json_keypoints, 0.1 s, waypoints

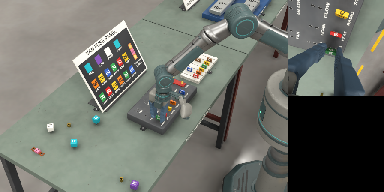R 619 252 74, 0 0 -100, -95 30 0, 27. Base. Camera 385 1492 1346, 18 -72 -67, -97 -25 0
{"arm": {"points": [618.7, 251.9, 193.7, 641.5, 244.4, 73.8, 596.3, 258.7, 73.7]}, "base": [0.0, 0.0, 0.000]}

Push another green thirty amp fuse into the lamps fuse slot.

{"arm": {"points": [617.4, 251.4, 167.9, 627.7, 247.9, 48.0, 608.6, 253.9, 47.9]}}
